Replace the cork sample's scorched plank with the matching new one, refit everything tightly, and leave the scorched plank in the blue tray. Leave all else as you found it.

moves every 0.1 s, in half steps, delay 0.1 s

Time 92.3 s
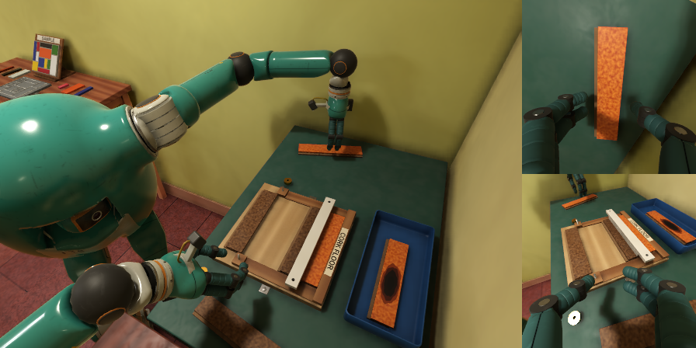C543 R478624323558562553567500426038t500471645i512527646m488527646e379615265 L549637436499600496515505599058t500538646i512463647m488463647e480589463

L492532496i500503499m500503499
L493536498501498502500i500503500
L497530500t500497500i500502500m500503500
L500518500500500500500t500497500i500503500m500503500
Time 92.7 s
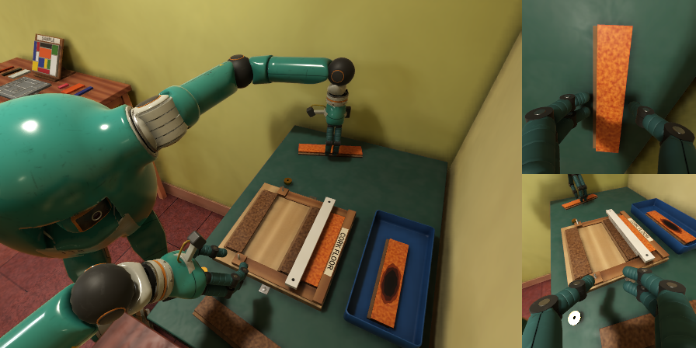C543 R478624323558562553567500426038t500471645i512527646m488527646e379615265 L548644436499600496514504599052t500535646i512466647m488467646e479591464

Lt500495500i500505500m500505500
L500502500t500495500i500505500m500505500
Lt500495500i500505500m500505500
L500500500t500495500i500505500m500505500
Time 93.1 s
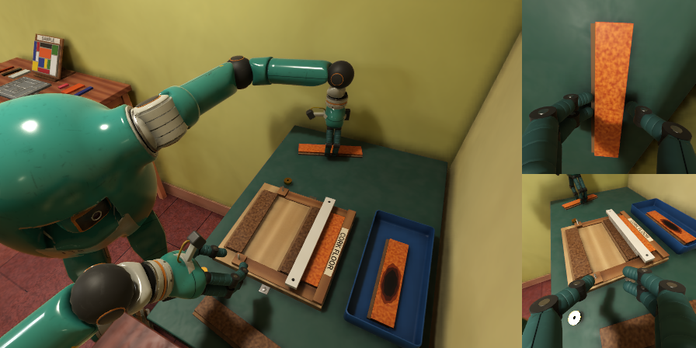C543 R478624323558562553567500426038t500471645i512527646m488527646e379615265 L548644436499600496514504599043t500531646i512471647m488472646e479592464

L500498500t500495500i500505500
Lt500498500i500501500m500501500
Lt500496498i500502499m500502499
Lt500492498i500505499m500505499
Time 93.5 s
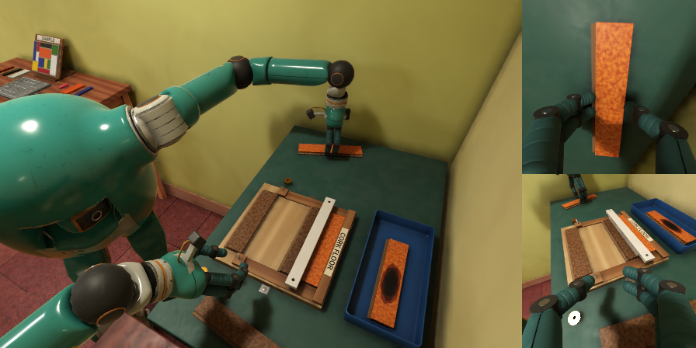C543 R478624323558562553567500426038t500471645i512527646m488527646e379615265 L548644436499600496514504599039t500529646i512473647m488473646e479592464

Lt500492498m500506499
L500496500t500492498i500507498m500507498
L500484500t500492498m500508498
L500470500
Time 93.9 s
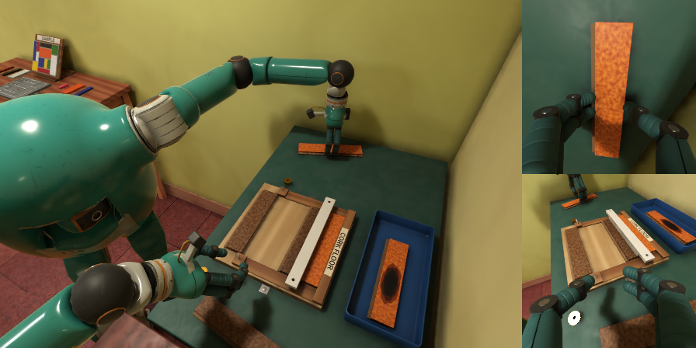C543 R478624323558562553567500426038t500471645i512527646m488527646e379615265 L548643436499600496514504599037t500528645i512474646m488474646e479591464

L499450498
L498436497500502500500
L489432483500512500500
L479440463502526499500
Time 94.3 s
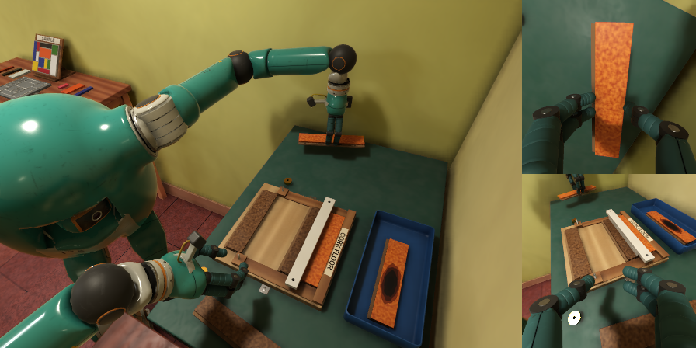C543 R478624323558562553567500426038t500471645i512527646m488527646e379615265 L547630435499600496518504598037t500528645i512474646m488474646e479586463

L462464434503546498500e502482499
L448488409504564499500e503490498
L441498397504574499500
L439500395503576500500
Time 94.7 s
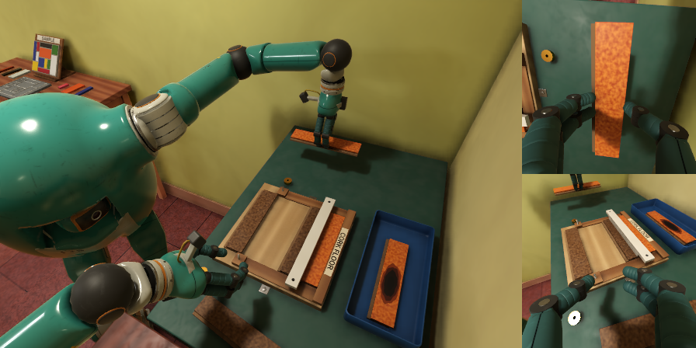C543 R478624323558562553567500426038t500471645i512527646m488527646e379615265 L537626417499600500558501581037t500528645i512474646m488474646e481584462

L439500395503574500500e525478480
L439500395503574500500e530466474
L439500395504574502500e543474461
L439500395502574503500e552488453
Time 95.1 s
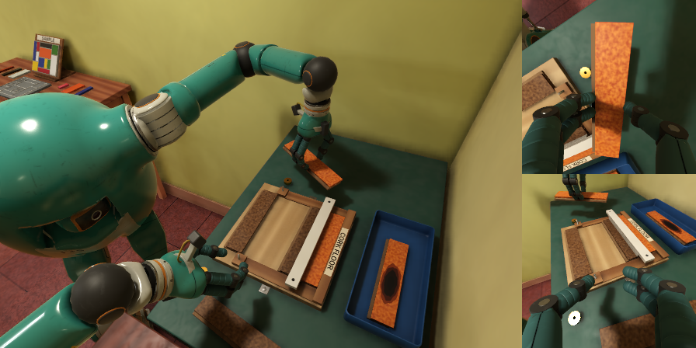C543 R478624323558562553567500426038t500471645i512527646m488527646e379615265 L524626394499600503593499538037t500528645i512474646m488474646e488579456

L439500395502574503500e558486440
L439500395502574503500e561482428
L439500395504574505500e561476418
L443502400504570505500
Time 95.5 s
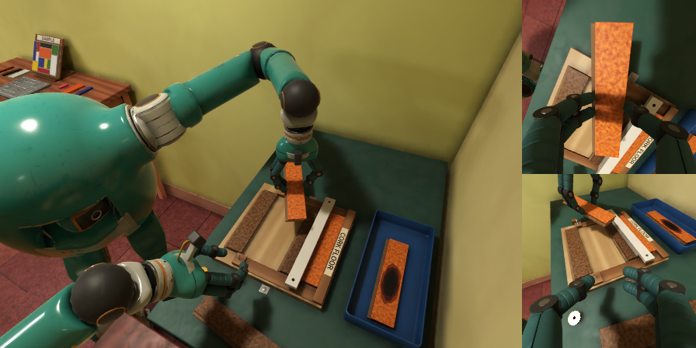C543 R478624323558562553567500426038t500471645i512527646m488527646e379615265 L509626368499600507597503475037t500528645i512474646m488474646e501575441

L453516420501556504500
L466532443500540503500
L484538472500520503500
L497536492
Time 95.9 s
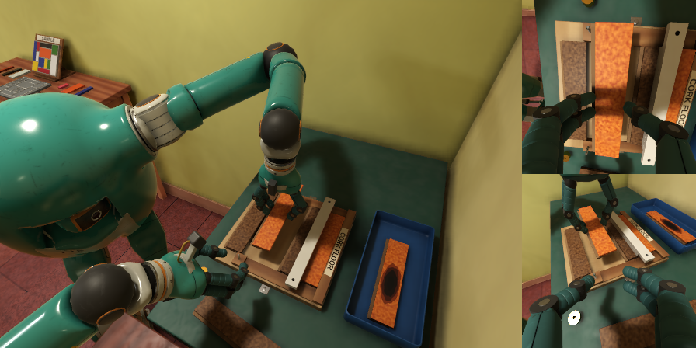C543 R478624323558562553567500426038t500471645i512527646m488527646e379615265 L503631358499600508588505452037t500528645i512474646m488474646e508572428

L503522500
hold
L500500500
hold
hold
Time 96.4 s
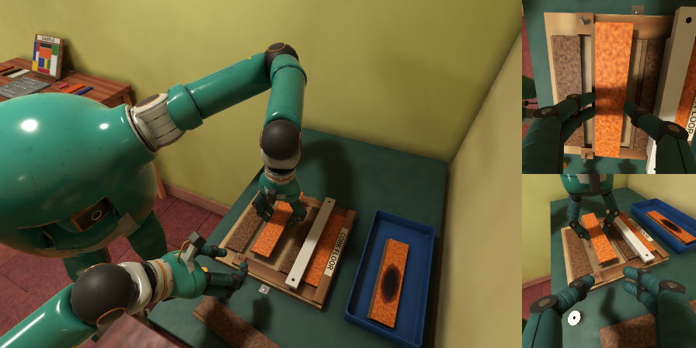C543 R478624323558562553567500426038t500471645i512527646m488527646e379615265 L503634358498600508588505452037t500528645i512474646m488474646e508572428

L497504500
L497510500
L497516500
L500520500
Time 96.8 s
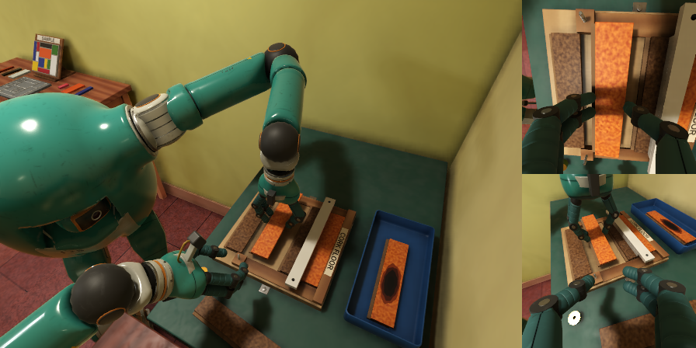C543 R478624323558562553567500426038t500471645i512527646m488527646e379615265 L502637358498600508588505453037t500528645i512474646m488474646e508572428

L500516500
L500512500499500498500
L498506497
L498502494
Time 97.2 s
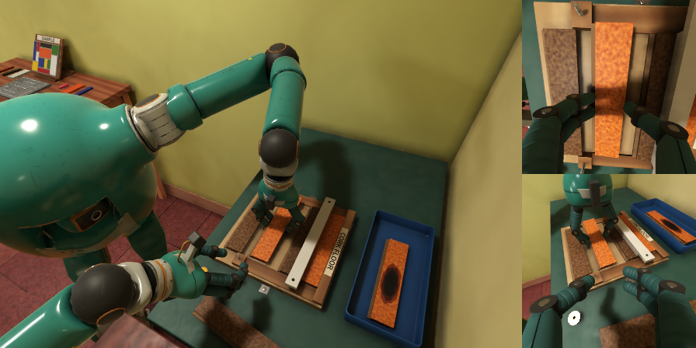C543 R478624323558562553567500426038t500471645i512527646m488527646e379615265 L502639358499600507588504452037t500528645i512474646m488474646e508572427

L498500494
L499500496
L499502498498500501500
L500504500495500504500
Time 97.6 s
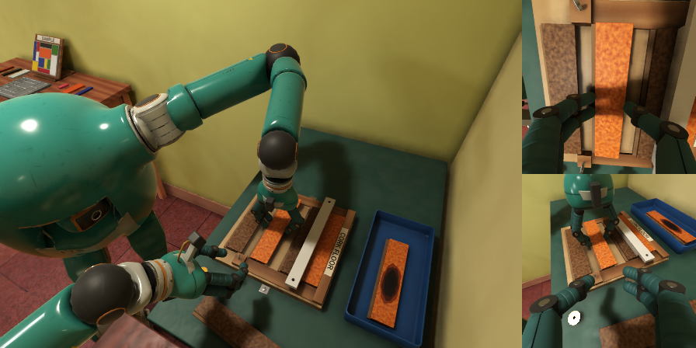C543 R478624323558562553567500426038t500471645i512527646m488527646e379615265 L502639357499600507588504452037t500528645i512474646m488474646e508572427

L501506502495500504500
L501506502494500502500t500494499i500506499m500506499
Lt500498500i500502500m500502500
L500502500500502500500t500501500i500499500m500499500
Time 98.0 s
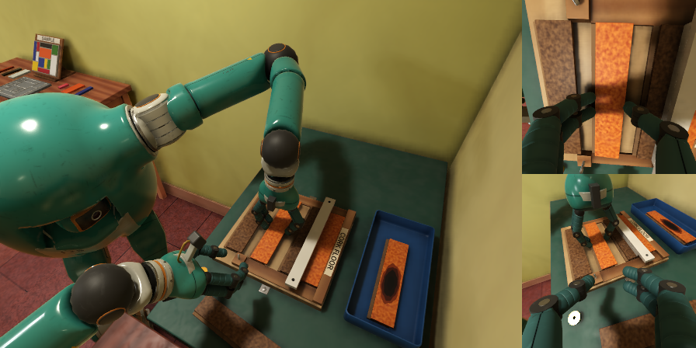C543 R478624323558562553567500426038t500471645i512527646m488527646e379615265 L502640357497600503588504452038t500529645i512474647m488474647e507572429

L500500500t500502500i500497500m500497500
L500500500500500500500t500503500i500496500m500496500
Lt500504500i500495500m500495500
Lt500504500i500495500m500495500
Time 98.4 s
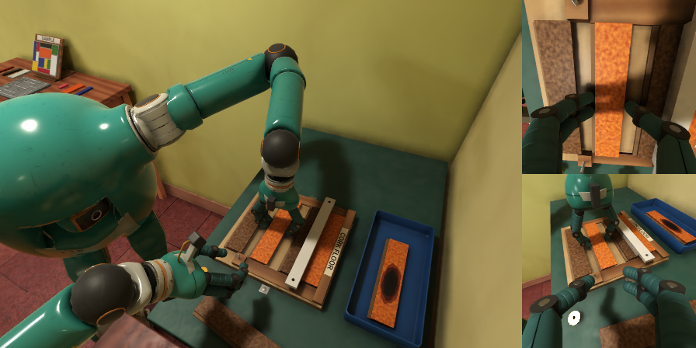C543 R478624323558562553567500426038t500471645i512527646m488527646e379615265 L502640357497600503588504452045t500532646i512470647m488470647e508572429

Lm500496500
hold
L500498500
L500488500
L500478503500496500500t500496500i500504500m500504500
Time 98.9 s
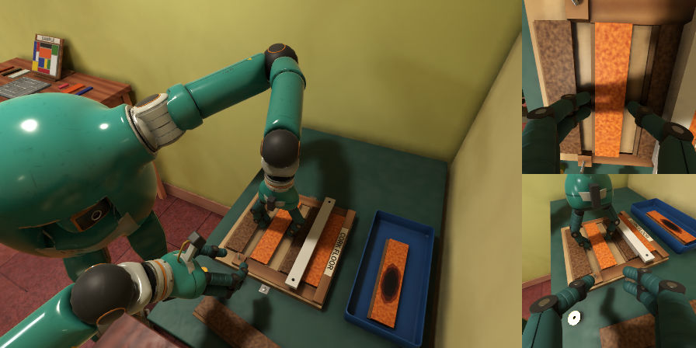C543 R478624323558562553567500426038t500471645i512527646m488527646e379615265 L502640357497600503588504452051t500534645i512467647m488467646e507572429

L497468510494476502500t500495500i500505500m500505500
L494464515488450504500t500495500i500505500m500505500
L490470526482424509500i500502500m500502500
L489480531477406516500t500494498i500504499m500504499e449528582
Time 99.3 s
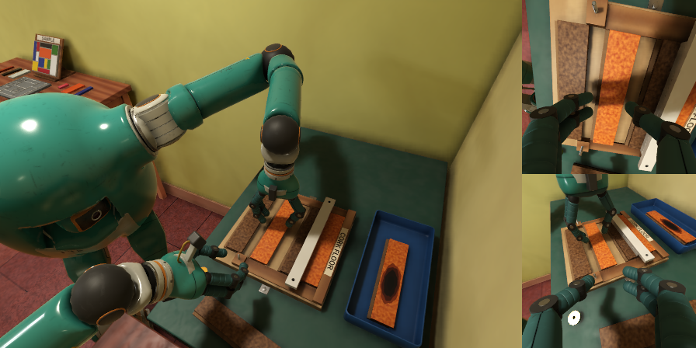C543 R478624323558562553567500426038t500471645i512527646m488527646e379615265 L501633359495600496597504476041t500530646i512471647m488471647e503576438

L488484534477398523500t500498500i500502500m500501500e438530590
L487486535479398529500t500501500i500501500e432532583
L487486533480398536500t500502501e427532576
R500500503499498498500 L488486534481400540500e421528568
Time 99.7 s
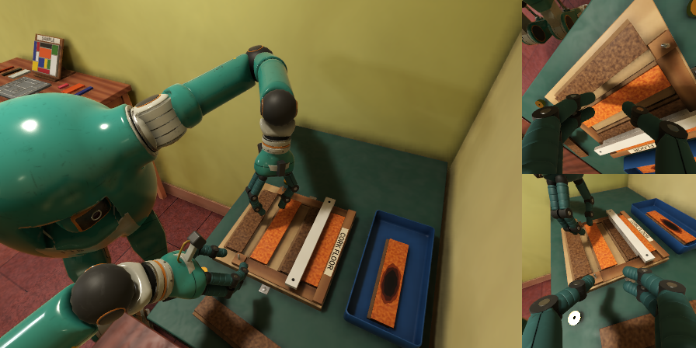C543 R478624323558562553567500426038t500471645i512527646m488527646e379615265 L498630366490596473585523547038t500528645i512473646m488472646e488583456

R502500519494492495500 L488486534483404546500e418522561
R502502542487484490500 L487492533485406552500
R501502570477470483500 L489502531486410557500
R501506593469460476500 L489512531485412562500
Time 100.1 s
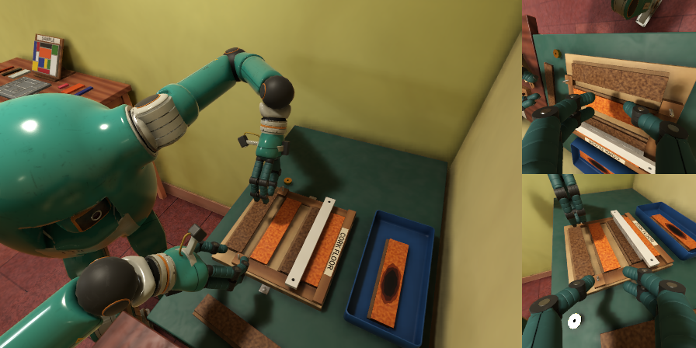C543 R478624329557562553573491432038t500471645i512527646m488527646e383614268 L495627372485586451521551584039t500529646i512473646m488472646e470588469

R502520594468458474500 L490520530486416567500
R502530584470460475500 L491524527488422570500e427506523
R502530562478468481500 L491522522490436563500
R501524540486478488500 L493518518493452550500
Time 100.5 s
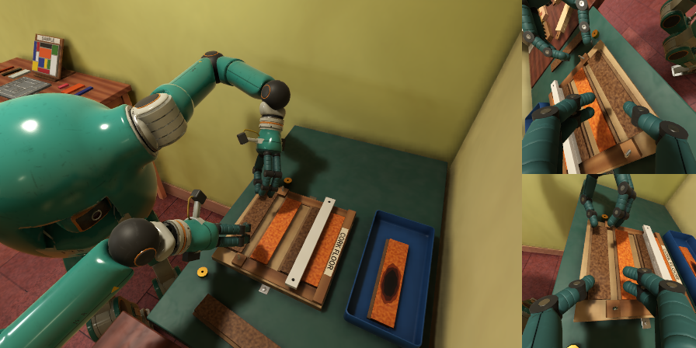C543 R479629348552565555585464462038t500471645i512527646m488527646e391614274 L493631378481571433445549568039t500529646i512473646m488472646e454590474

R499514518494490495500 L496510511496474528500
hold
R502500499500500500500
L500500500500502500500
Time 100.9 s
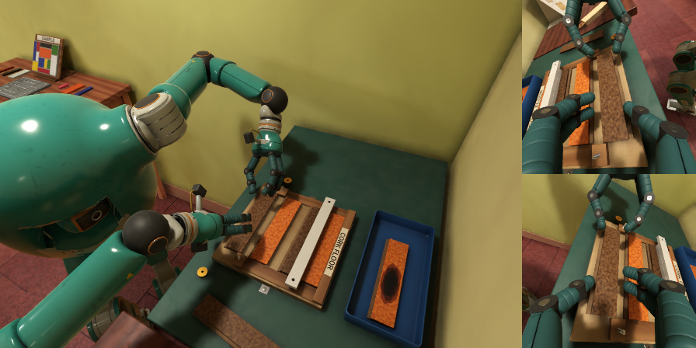C543 R478631352550566556586459470038t500471645i512527646m488527646e392614275 L492632380481566427427540555039t500529646i512473646m488472646e451591475

hold
R500502500 L499504498
R501512502 L498514497
R502524503e498504501 L496524495
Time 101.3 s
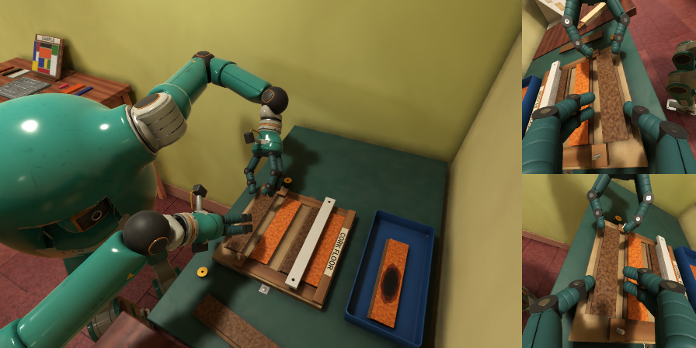C543 R479632352551566556586459470038t500471645i512527646m488527646e392615276 L492633380480566427427540556039t500529646i512473646m488472646e451592475

R503524500498500501500e498504501 L499524496
R505518496e500504503 L504516495
R509508495 L511508494
R512502493 L515502493
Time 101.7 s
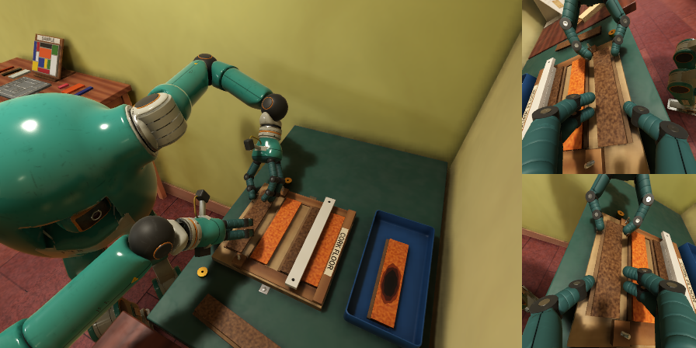C543 R480636352550566556586459471038t500471645i512527646m488527646e392616276 L492637378480566427427540556039t500529646i512473646m488472646e453593474

R514500492 L518500491
R514500492 L519500488
R513500490 L517500487
R513500490 L517500487
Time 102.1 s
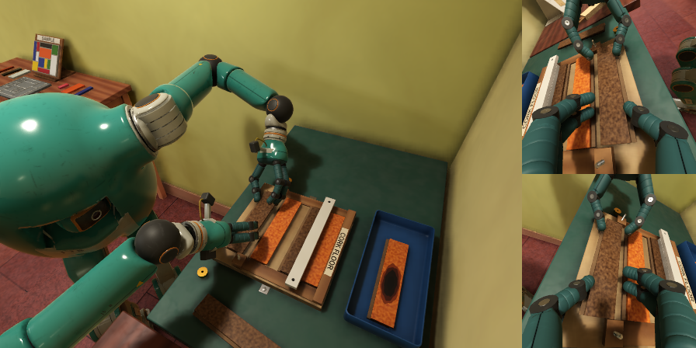C543 R483636350550566556587459470038t500471645i512527646m488527646e393615277 L496638376480566428427540556039t500529646i512473646m488472646e458593473

R515500493 L517500492
R516500498 L516500498
R514500499 L514500499
R515500496 L513500497
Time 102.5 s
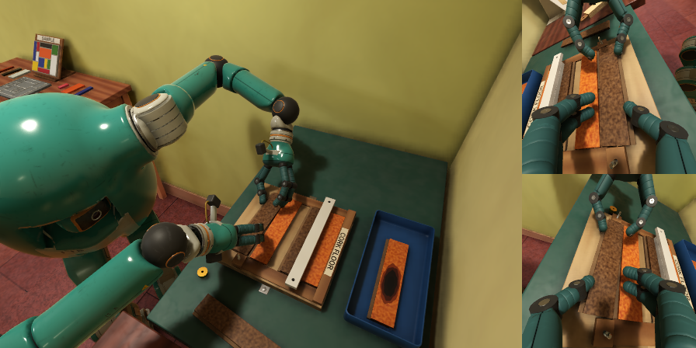C543 R486636349550566556587459471038t500471645i512527646m488527646e394615278 L500638375480566428427540556039t500529646i512473646m488472646e461594472

R517500492 L515500493
R520500490 L517500489
R522500486 L517500489
R522500486 L517500489
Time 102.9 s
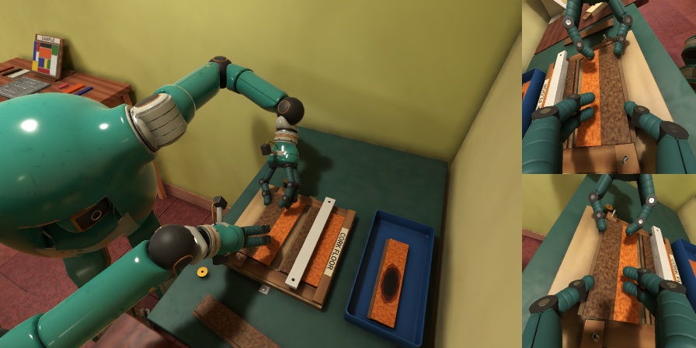C543 R490636347550566556587460471039t500471645i512527646m488527646e396614280 L503638373480566428427540556040t500530646i512473646m488472646e465594471

R519500488 L515500491
R514500492 L513500490e518494491
R511500494 L510500493
R509500495 L509500495500500500500
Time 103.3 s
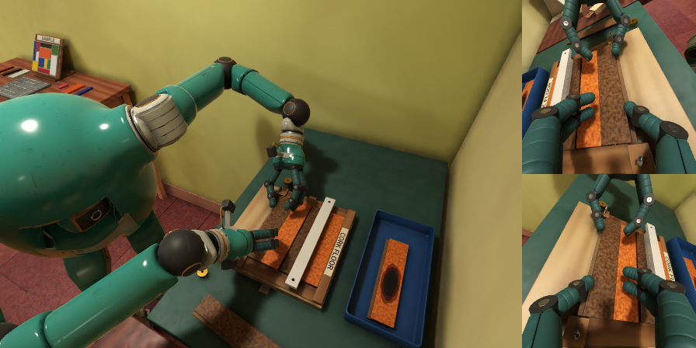C543 R493636345550566556587460471039t500471645i512527646m488527646e398614281 L506638371480566428427540556039t500529646i512473646m488472646e469593469

R508500497 L509498495
hold
R494500502 L497500502t500497499
R485496507 L486496508t500495499
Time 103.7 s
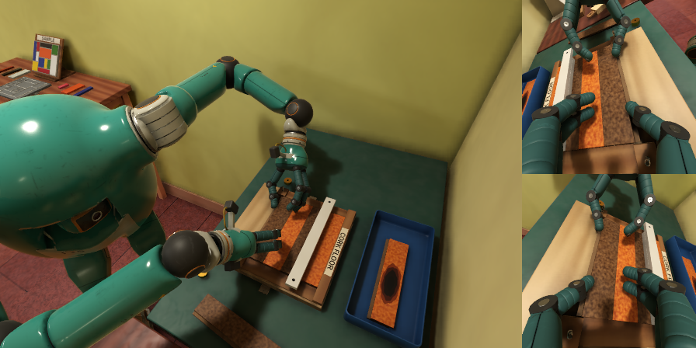C543 R494636345550566556587460471039t500471645i512527646m488527646e398613281 L507637371480566428427539556042t500532646i512473646m488472646e469593469

R486480508e495484491 L485480509
R489466506 L489466506t500499500
R495474504 L495476504
L498492501t500501500
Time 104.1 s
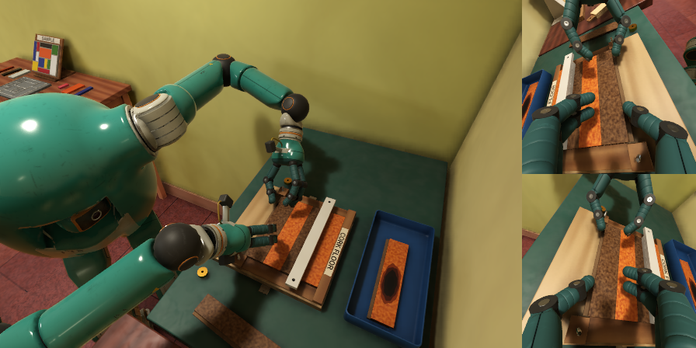C543 R491631346550566556586459470039t500471645i512527646m488527646e397610280 L504633372480566428427540556038t500528645i512473646m488472646e466591470

hold
hold
R509492485504502502500 L516492498502498503500
R523482467506506505500 L538484496505494506500
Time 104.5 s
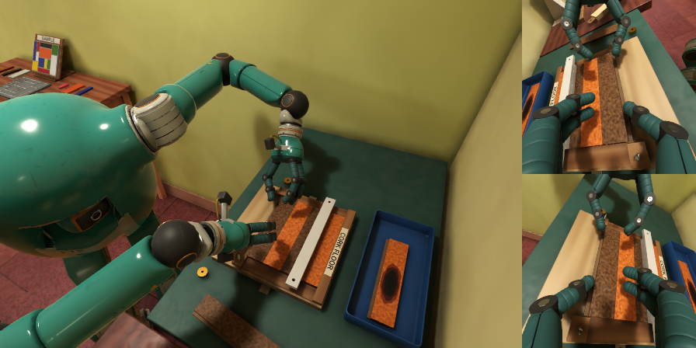C543 R492630345550566556587460470039t500471645i512527646m488527646e397610280 L505632372480567428427539556039t500528645i512473646m488472646e468591470

R540478444507510510500 L565478496507488512500
R553478428510514513500 L588478496509484515500
R559490419513514513500 L599488494509484515500e570468456
R556504422513514513500 L596500494511484514500e566472454
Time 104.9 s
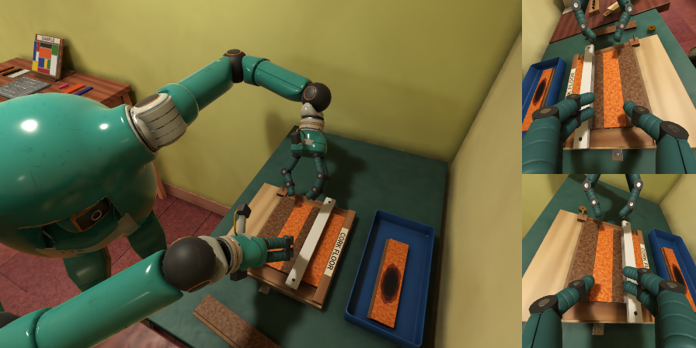C543 R502627330549566557586471459039t500471645i512527646m488527646e402605283 L523628372480569430418527550039t500529645i512473646m488472646e480585463

R542508440510512510500 L572506495509486511500
R529504460505508506500 L546506497505490506500
R515504481502504503500 L521504501
hold
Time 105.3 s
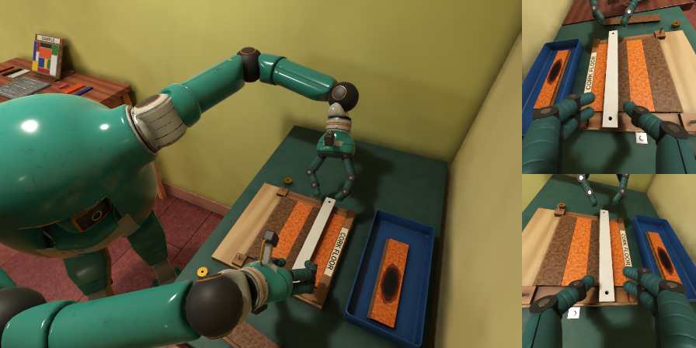C543 R509628321549566558586478453039t500471645i512527646m488527646e407600290 L534629371481571432413520545039t500529645i512473646m488472646e488584457

R500502500 L500500500
L500500500500500500500
hold
R500502500 L500504500
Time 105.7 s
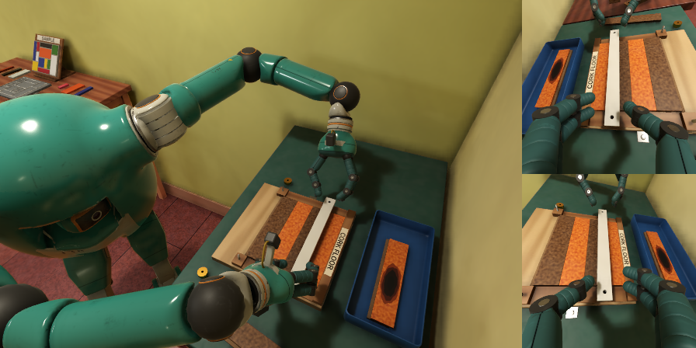C543 R509628321549566558585478453039t500471645i512527646m488527646e406600289 L534629371481571432413520545039t500529645i512473646m488472646e488584457

R496518501500502500500 L498518501
R494534502 L497534502
R496540501 L497540502
R498534501t500504500i500496500m500496500 L501534502t500496500i500504500m500504500
